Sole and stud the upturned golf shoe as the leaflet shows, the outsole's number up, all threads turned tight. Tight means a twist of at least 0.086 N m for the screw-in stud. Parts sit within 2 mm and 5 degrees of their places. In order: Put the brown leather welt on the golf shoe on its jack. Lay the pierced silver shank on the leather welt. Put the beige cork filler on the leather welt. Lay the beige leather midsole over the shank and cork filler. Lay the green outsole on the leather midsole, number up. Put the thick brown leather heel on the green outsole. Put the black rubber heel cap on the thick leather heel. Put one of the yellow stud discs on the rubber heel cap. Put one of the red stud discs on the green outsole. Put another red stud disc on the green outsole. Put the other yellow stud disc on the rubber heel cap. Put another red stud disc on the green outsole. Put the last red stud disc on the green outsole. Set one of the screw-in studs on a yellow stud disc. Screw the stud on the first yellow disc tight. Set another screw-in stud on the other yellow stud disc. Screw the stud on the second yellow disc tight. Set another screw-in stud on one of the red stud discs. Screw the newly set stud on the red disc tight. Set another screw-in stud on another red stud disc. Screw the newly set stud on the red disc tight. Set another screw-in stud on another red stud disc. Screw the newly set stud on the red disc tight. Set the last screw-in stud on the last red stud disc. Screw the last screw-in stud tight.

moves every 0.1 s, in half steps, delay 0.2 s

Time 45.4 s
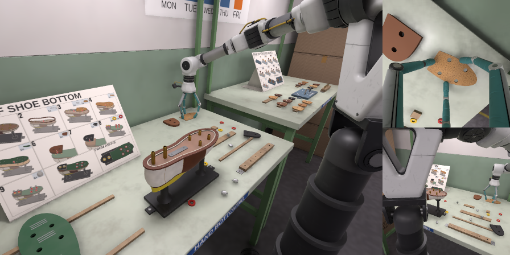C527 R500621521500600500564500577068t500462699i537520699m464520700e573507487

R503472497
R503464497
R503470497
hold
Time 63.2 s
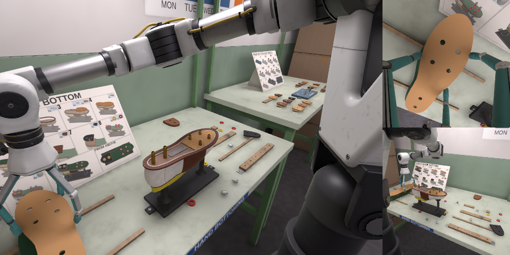C527 R425609337500600500567500574118t500431699i556532700m445531700e488515396

B495490500
hold
hold
hold
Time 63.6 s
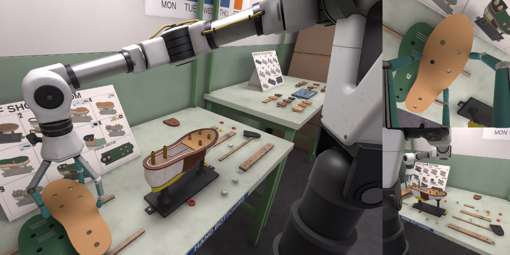C527 R432609346500600499567500574118t500431699i556532700m445531700e494515404

hold
hold
hold
hold
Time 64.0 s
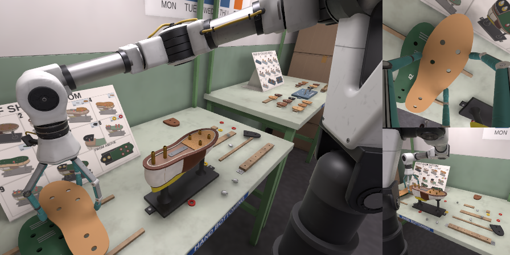C527 R431609344500600500567500574118t500431699i556532700m445531700e494515404

hold
hold
R503474499500502500500
R504448499500508500500
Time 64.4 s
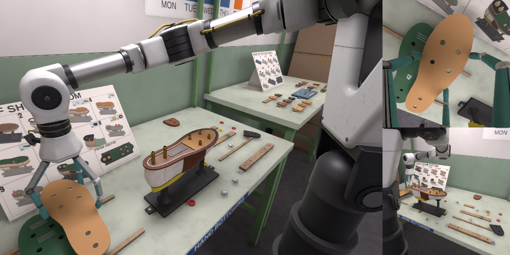C527 R431609346500600500567500574118t500431699i556532700m445531700e494515405

R511414504500518500500
R521394507500530500500
R534380511500542500500
R547380517500550500500
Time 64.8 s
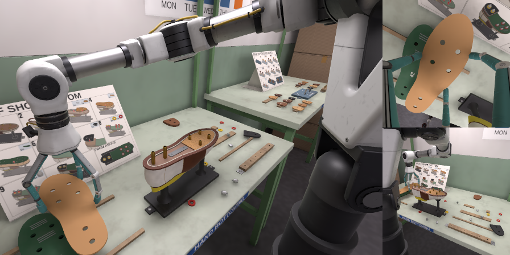C527 R432602346500600500570500571118t500431699i556532700m445531700e494512408

R564390523501554498500
R574402530501556498500
R584418534499556497500
R591434536499558497500
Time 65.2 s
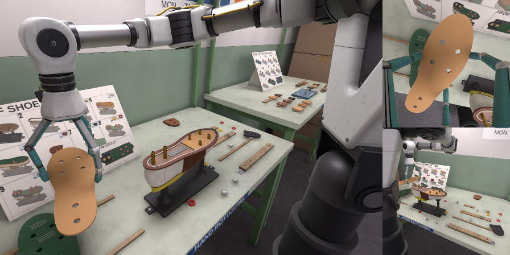C527 R439583349499600500587501550118t500431699i556532700m445531700e496504417

R597448538499558497500
R598460540501558498500
R600470541501556498500
R602478542501556498500
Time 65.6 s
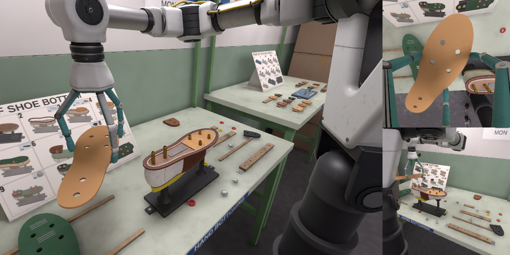C527 R453571355499600499598501518118t500431699i556532700m445531700e503501429

R606484543499558497500
R608488544499558497500
R614492545499558497500
R617494547501556498500
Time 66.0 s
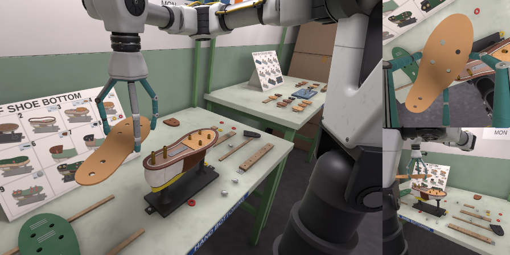C527 R473566364499600499598501480118t500431699i556532700m445531700e517500444

R621496550501554498500
R622500550501552498500
R619508549499544497500
R608518542499534497500
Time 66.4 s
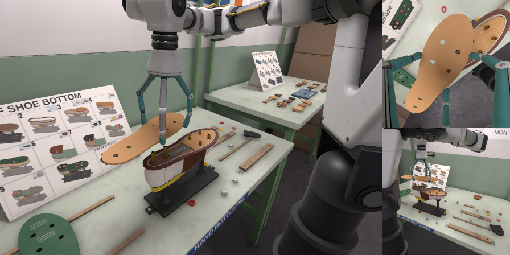C527 R490566371499600499588501453118t500431699i556532700m445531700e528500452

R582528531501522498500
R553534519501510498500
R525528508
R510514501
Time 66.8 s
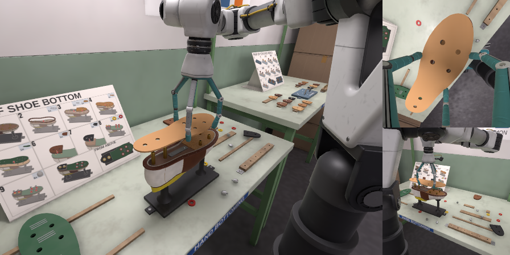C527 R509570380499600499575500433118t500431699i556532700m445531700e547499461

hold
hold
hold
R501502496
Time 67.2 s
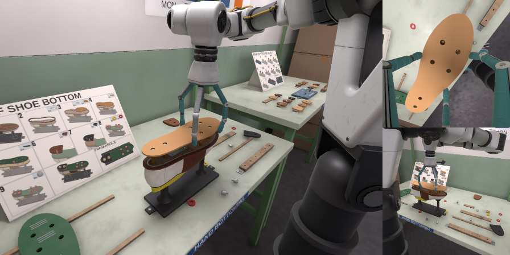C527 R512572381500600499574499433118t500431699i556532700m445531700e548499462

R501508496499500502500e511492504
R501514496
R501514496
R503510497
hold
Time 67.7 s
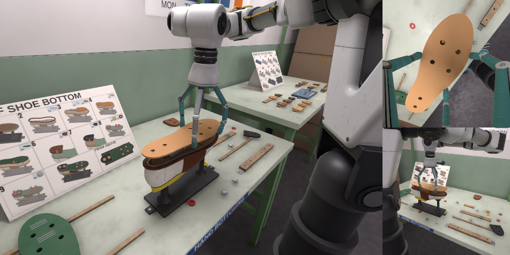C527 R511574381499600498574499433118t500431699i556532700m445531700e548499462

hold
hold
R501504496
R501512496
R501516496
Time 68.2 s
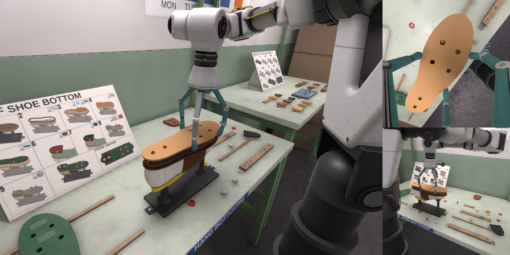C527 R512575381499600498574499433118t500431699i556532700m445531700e548499462

R501514498
R501512498
R503510497
R503506497
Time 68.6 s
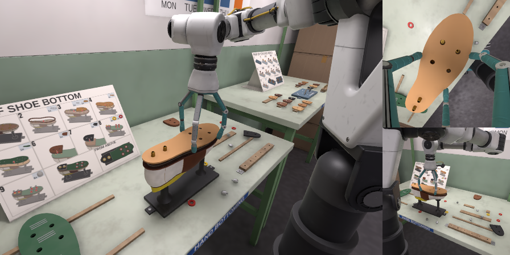C527 R511578381499600498574499433118t500431699i556532700m445531700e548500462

hold
hold
hold
R501506496
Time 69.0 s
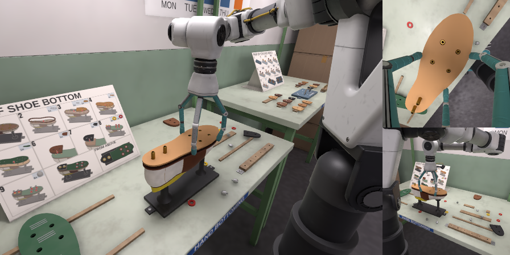C527 R511580381499600498574499433118t500431699i556532700m445531700e548501462

R501514496t500510501i495493500m503495500
R501514496t500503500i498498500m501498500
Rt500499500i501500500m499500500
Rt500499500i501500500m499501500
Rt500498500i502501500m498501500
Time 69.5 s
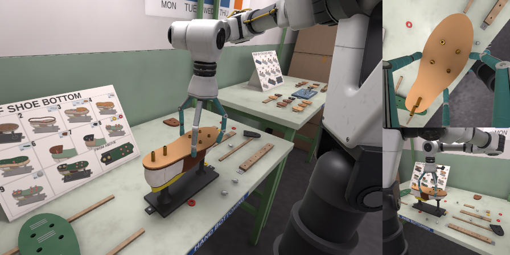C527 R511582380499600498574499433119t500431699i557532700m445531700e548502462

Rt500498500i502501500m497501500
R503498499t500495500i506503500m494503500
Ri506504500m493505500
Ri505503500
Rt500500501
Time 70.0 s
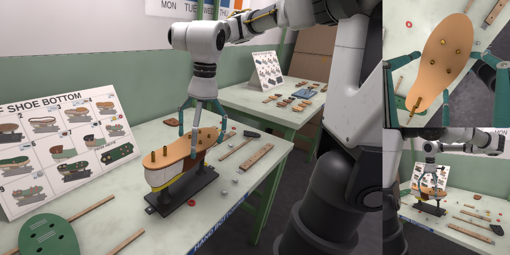C527 R511582381499600498574500433130t500426699i561535700m440534700e548502462

hold
Rm499501499
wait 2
R501474496t500502500i498499500m502498500
R497448495t500507501i492495501m509495502
R485418487502492501500t500501500i498499500m503498500
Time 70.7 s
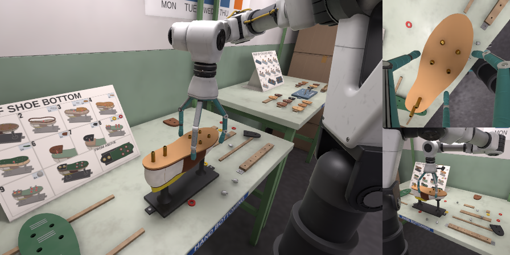C527 R512581381499600498574499433136t500425700i564537700m435537699e549501462

R468406475502484501500i502501500m498501500
R438412457502472501500
R412430442500462500500e401488455
R393456429500454500500e387494440
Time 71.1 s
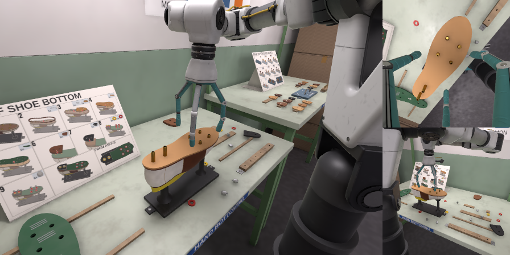C527 R507567378498600499579500439133t500426700i563536700m437536700e541498459

R384476424502450501500
R384496422502446501500
R384506422502444501500
R384514424501442503500
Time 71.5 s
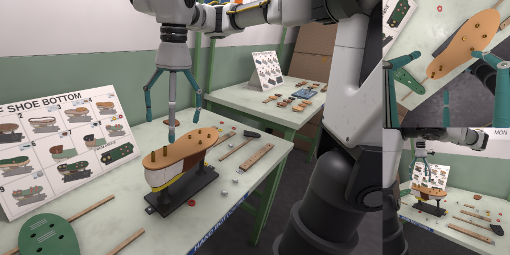C527 R490562367500600499592500460134t500426700i564537700m436537700e525498451

R384520424501440503500
R383526426501438503500
R386532425499438502500
R387538427499438502500
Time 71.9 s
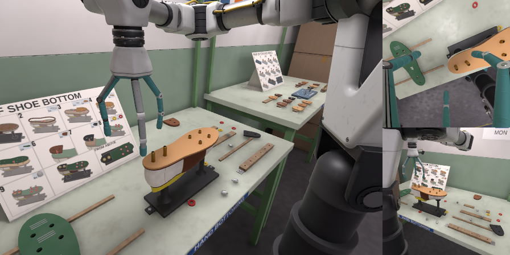C527 R467565353501600500600499499134t500426700i564537700m436537700e505500432

R389546428499438504500
R394558432501438504500
R398568433501440504500
R406582440501442503500
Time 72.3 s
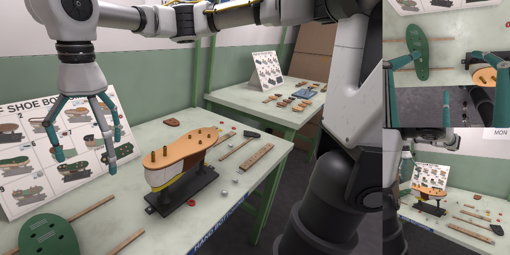C527 R450572342501600500595499530134t500426700i564537700m436537700e497501420

R415594445499444502500
R427608453499448502500
R439618461499452504500
R455622471499460504500
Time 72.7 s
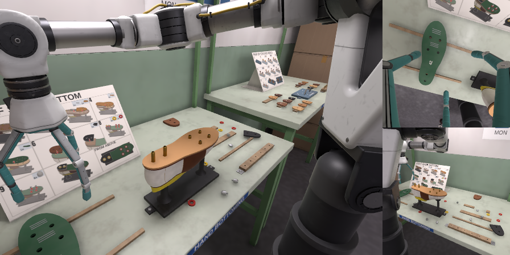C527 R434586332501600500579499561134t500426700i564537700m436537700e490505403

R471620480499468504500
R485604489501480504500
R493580496
R499546497
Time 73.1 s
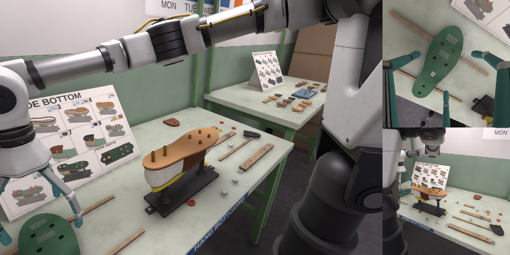C527 R426606327501600500563499578134t500426700i564537700m436537700e489513388

R500520500499500502500
hold
R503500499
hold
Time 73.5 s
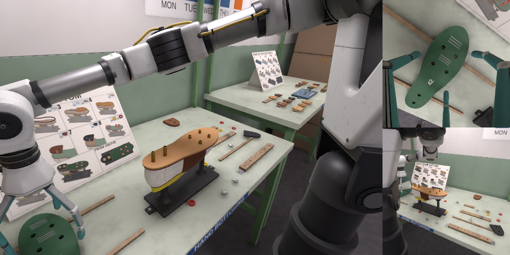C527 R425615327500600500561500579134t500426700i564537700m436537700e490518384

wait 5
R502510501
R502522501
R502532501
R503530499
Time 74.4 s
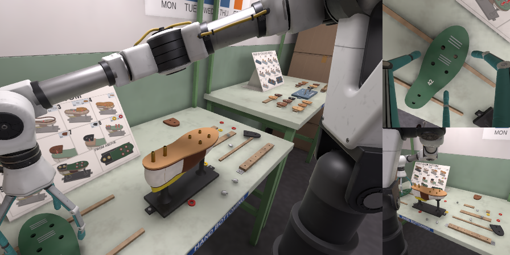C527 R425615327500600500561500579134t500426700i564537700m436537700e490518384

R503520499
hold
hold
Rt500502500i499500500m502499500
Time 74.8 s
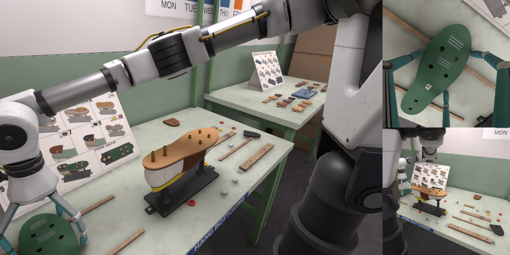C527 R425620327500600500561500579134t500426700i564537700m436537700e490521383

Rt500508500i494497500m506497500
Rt500511500i491495500m510495500
Rt500511500i491495500m510495500
Rt500500499i501500500m499500500
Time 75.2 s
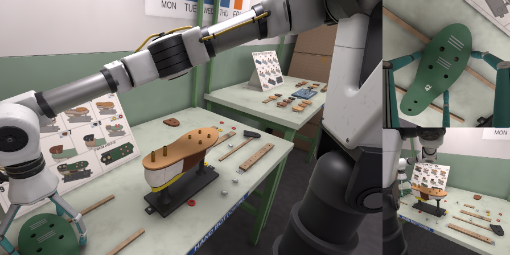C527 R425621327500600500561500579123t500432700i559534700m441534700e491521382

Rt500504500i496496500m504496500
Rt500508501i490493501m510492501
Rt500511501i487492501m513492501
R501496498t500513500i487491500m513491500
R501490498
R501480498
R501468498
R503464497
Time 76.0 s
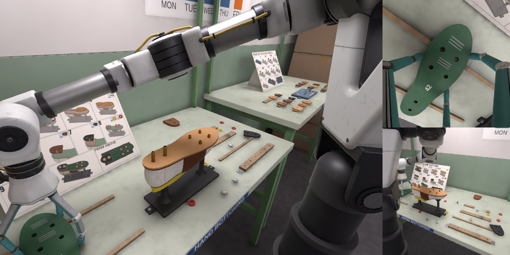C527 R425620327500600500561500579117t500435699i556533700m445533700e490520383

R503470497
hold
hold
Ri490491500m510491500
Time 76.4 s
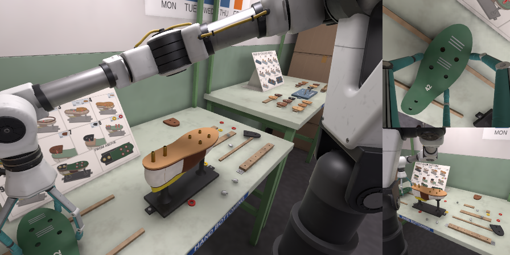C527 R425616327500600500561500579116t500435699i555533700m445533700e490518385

R501496498
R503492499
R504472499500502500500
R508448502500506500500
R515416507500514500500
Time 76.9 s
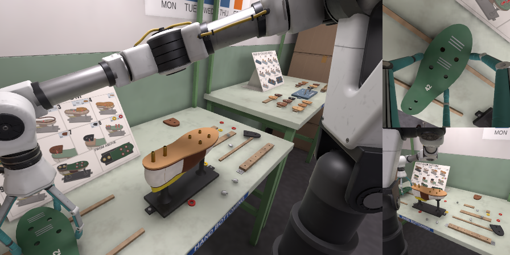C527 R425615327500600500561500579116t500435699i555532700m445532700e490518385

R527394515500524500500t500511501i491490500m510491500
R543382524500534500500
R558382534498540499500
R572390543499544497500
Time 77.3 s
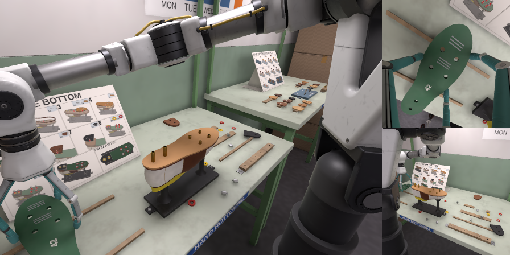C527 R428601329499600500568500573116t500435699i555532700m445532700e489511395

R583398550499548497500
R591410555501552498500
R598418559501554498500
R604428561501556498500
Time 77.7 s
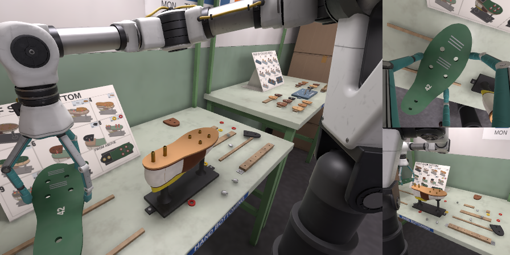C527 R440583337499600500585501553116t500434699i556531700m445532700e493504412

R607434564499558497500
R609442565499558497500m509491500
R611446568499560497500
R611452568499558497500
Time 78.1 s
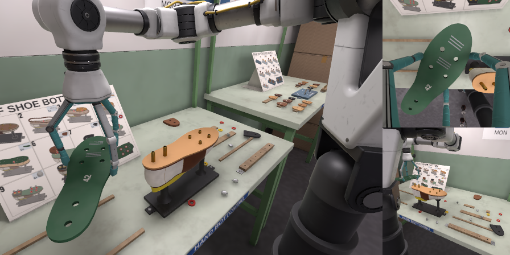C527 R457571348498600500598502522116t500434699i556531700m445532700e502501428

R612456568499558497500
R614462569499556497500
R616464569501556498500
R616470569501552498500
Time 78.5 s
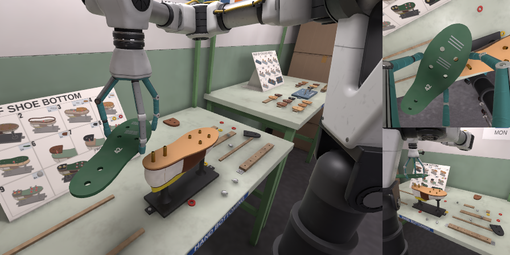C527 R476563360498600499599502488116t500434699i556531700m445531700e515499443

R616478569500550500500
R618492570499546497500
R616508569499542497500
R600534560499534497500
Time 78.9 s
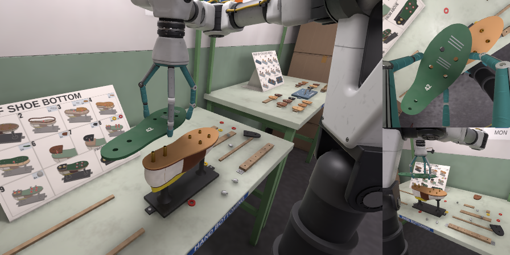C527 R495559373497600500591502458116t500434699i556531700m445531700e532496456

R581558548500526500500
R551566529500516500500
R527562513i492492500m508491500
R510540503
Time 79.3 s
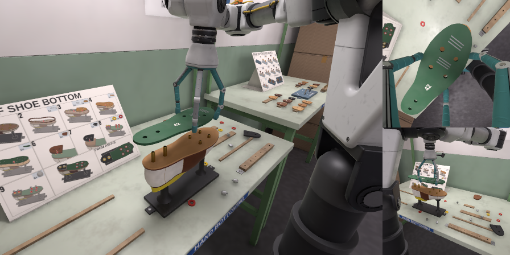C527 R510564382498600499581501442116t500434699i556531700m445531700e548495463

hold
hold
hold
hold
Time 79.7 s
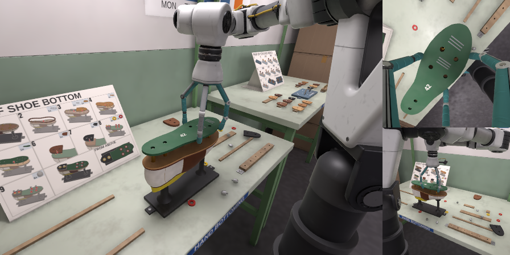C527 R514573384498600499579501439116t500434699i556531700m445531700e553497464

hold
hold
R499496496
hold
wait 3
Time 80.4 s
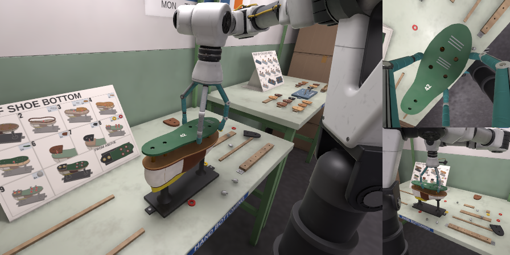C527 R513573384498600499579501439116t500434699i556531700m445531700e553497464

R504502495501500503500
R504508495
R504512493
R504514495i492491500m508492500
hold
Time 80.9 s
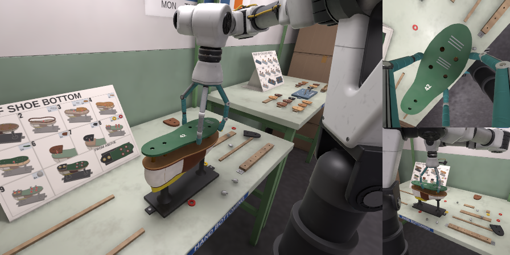C527 R513573384497600500579502439116t500434699i556531700m445531700e553498464

hold
hold
hold
R501500498t500511500i493492500m506492500e510490503
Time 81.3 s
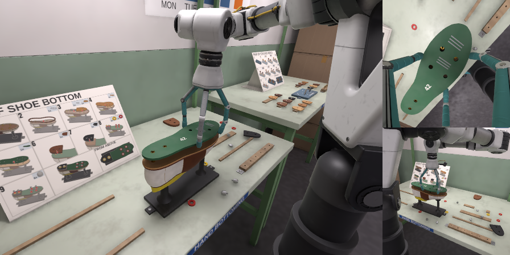C527 R514575384497600500579502439116t500434699i556531700m445531700e553498464

R503502499t500510500i494493500m505493500
R503506499t500509500i495494500m505494500
R503506497i496494500m504495500
R501506496t500508501i496495501
R501504496
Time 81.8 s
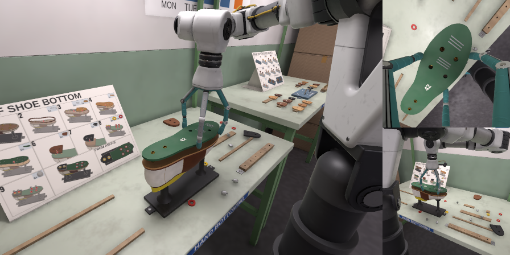C527 R514576384497600500579502439116t500434699i556531699m444531700e553498464

R501506496m504495501
R503506497i496495500m504496500
R503508497
R503508499t500508500
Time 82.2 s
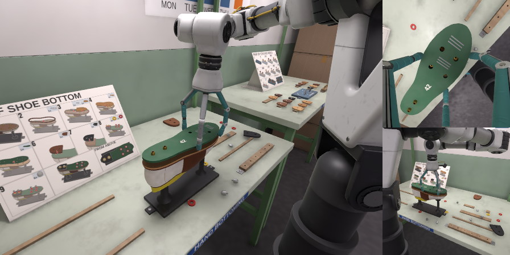C527 R514578384497600500579502439117t500433699i556532700m444531700e553499463

R501506498m503495500
hold
hold
R503500497t500506500i497497500m503496500
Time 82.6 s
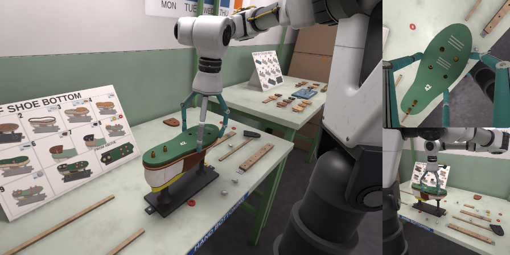C527 R514579384497600500579502439118t500433699i556532700m444532699e553499463

R503500497t500502500i499499500m501499500
Rt500499500i501500500m499500500
Rt500499500i501501500m499501500
Rt500499500i502501500m498501500
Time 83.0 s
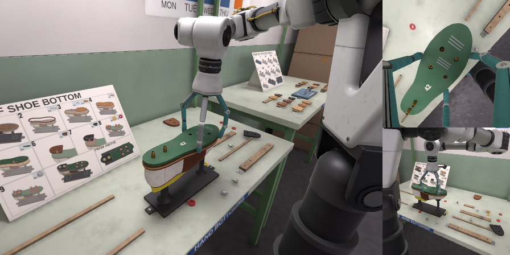C527 R514580384497600500579502439119t500432699i557532699m444532699e553499463

Rt500498500i502501500m497501500
Rt500495500i505503500m494503500
Ri505503500
Rt500498501
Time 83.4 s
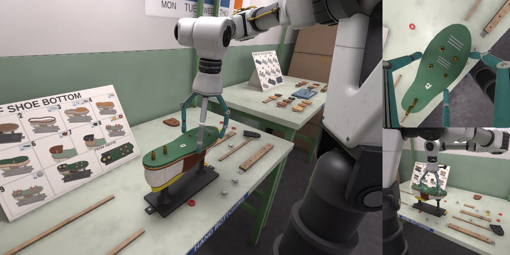C527 R514580384497600500579502439124t500430699i559533699m441533699e553499463

Rm499501500
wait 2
R500474500t500502500i497499500m503499500
R498452508500498500500t500507500i492496500m507496500
R491436535502490501500t500511500i489494500m510494500
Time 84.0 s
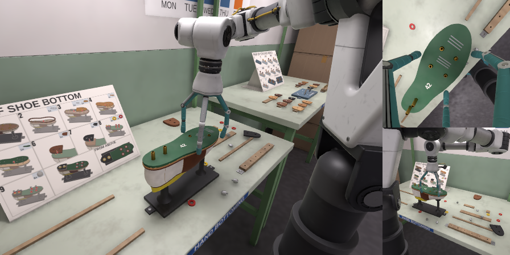C527 R514580384497600500579502439132t500427700i563536699m437536700e553499464

R482440568503480499500t500511500i489494500m510494500
R473458601503466499500t500511500i489494500m511494500
R467480620501456498500t500511500i489494500m511494500
R464498629500446500500t500511500i496497500m509495500
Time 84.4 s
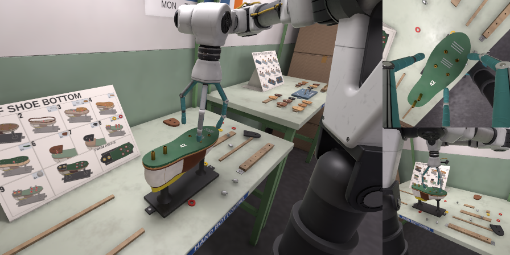C527 R512570391497600500583503445107t500439700i551530699m448530699e562492466

R461510632502440501500t500504500i496497500m504497500
R461516632502436501500i499499500m501499500
R464520631503432499500t500504499i492496499m506496499
R464524631502430501500t500502500i498499500m501500500
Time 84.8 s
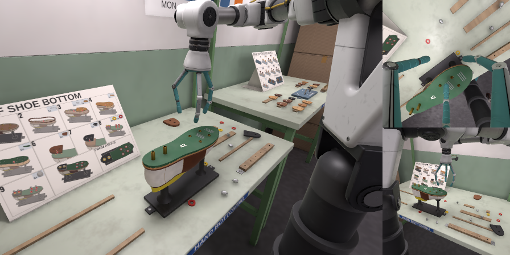C527 R506570411498600499595502469087t500450700i544525699m458525699e574488468

R464526631504426501500t500503500i496498500m504498500
R464528629504426501500i503501501m498502501
R465530627504424501500
R465532627502424501500i502501500
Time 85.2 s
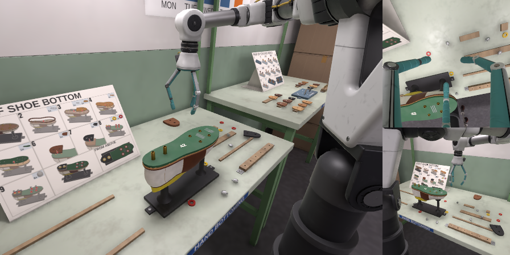C527 R499575436499600499599501515079t500452700i539523699m461523699e581485468

R465536627502426501500m499500500
R463540627502428501500
R464544625502428501500
R466550624504430501500
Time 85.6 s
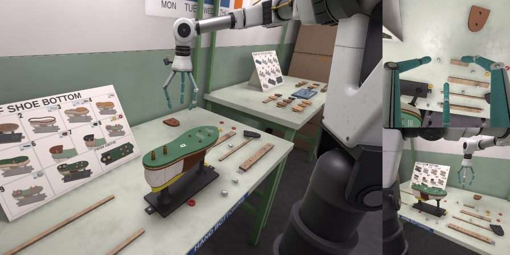C527 R493580456499600499586501551082t500453700i541523699m459524700e579486468

R467554620504434501500e449524496
R469564614504440501500
R469572608502444501500
R474584593502452501500
